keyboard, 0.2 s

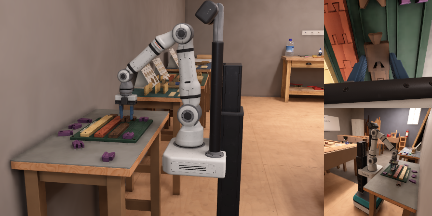R -191 445 1857, 0 100 0, 98 0 -17, 43. Base. Camera 505, 0 21 98, 100 0 0

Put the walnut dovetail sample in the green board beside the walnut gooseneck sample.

> a1 f3 s1 x9
